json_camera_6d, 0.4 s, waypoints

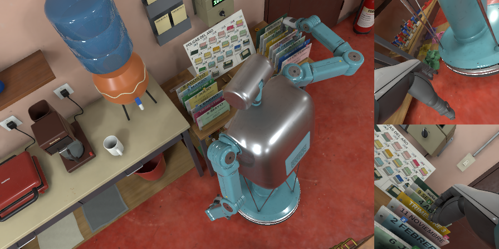R 555 -529 1764, 2 26 97, -56 -80 23, 9, tips 15 34 124, 22 58 126, 4 58 125. L 200 512 1900, 15 59 79, -16 81 -57, 96, tips 15 12 123, 21 -106 124, 4 -106 125. Base. Camera 2327, -17 -47 -87
{"right": {"position": [0.555, -0.529, 1.764], "rotation": [-0.827, 0.547, -0.131, -0.562, -0.795, 0.226], "gripper": 0.009, "thumb": [0.015, 0.034, 0.124], "index": [0.022, 0.058, 0.126], "middle": [0.004, 0.058, 0.125]}, "left": {"position": [0.200, 0.512, 1.900], "rotation": [0.977, 0.041, -0.211, -0.157, 0.807, -0.569], "gripper": 0.096, "thumb": [0.015, 0.012, 0.123], "index": [0.021, -0.106, 0.124], "middle": [0.004, -0.106, 0.125]}, "base": [0.000, 0.000, 0.000]}

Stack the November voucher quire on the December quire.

{"right": {"position": [0.562, -0.511, 1.792], "rotation": [-0.827, 0.546, -0.133, -0.562, -0.805, 0.188], "gripper": 0.001, "thumb": [0.015, 0.040, 0.122], "index": [0.021, 0.053, 0.123], "middle": [0.004, 0.056, 0.124]}, "left": {"position": [0.200, 0.512, 1.900], "rotation": [0.977, 0.041, -0.211, -0.157, 0.807, -0.569], "gripper": 0.096, "thumb": [0.015, 0.012, 0.123], "index": [0.021, -0.106, 0.124], "middle": [0.004, -0.106, 0.125]}, "base": [0.000, 0.000, 0.000]}
